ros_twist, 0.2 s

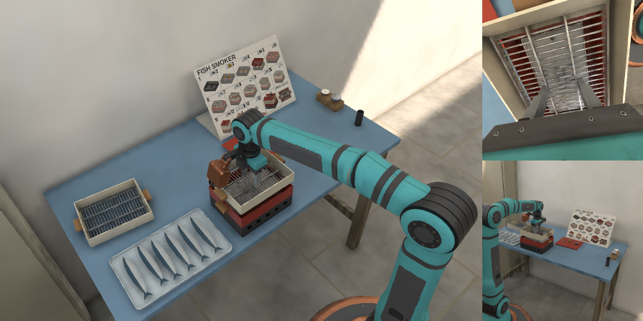R 585 220 941, 0 0 -100, -96 -27 0, 57. Base. Camera -237 556 1933, 65 -24 -72, -38 -92 -3

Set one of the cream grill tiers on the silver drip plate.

twist: {linear: {x: -0.001, y: 0.000, z: -0.047}, angular: {x: -0.01, y: -0.04, z: 0.00}}
gripper: {position: 0.047}
cmd_vel: {linear: {x: 0.000, y: 0.000}, angular: {z: 0.00}}
